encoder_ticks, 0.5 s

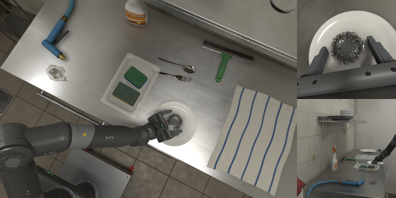R joints -21 35 -57 119 -52 -17 -103, 614 -306 30, 60 -47 -65, -62 -79 0, 88. Camera 452 -262 1014, 20 10 -97, 45 -89 0
1812,2443,1403,3404,1459,1857,878,88

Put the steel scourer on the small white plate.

1958,2257,1619,3399,1258,2043,956,110
